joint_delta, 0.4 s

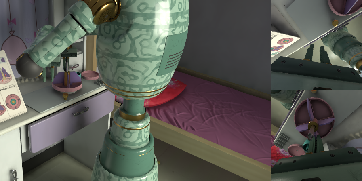R joints 54 6 -70 65 81 -103 121, 481 -36 115, 0 -1 -100, 58 82 -1, 3. L joints 33 38 -52 114 90 -124 53, 361 187 158, -1 0 -100, -72 -69 1, 22. Torso joints 425. Base. Camera -647 1036 752, 48 -77 -43, -82 -57 11

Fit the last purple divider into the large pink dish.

R495497498489490514489497 B500500500
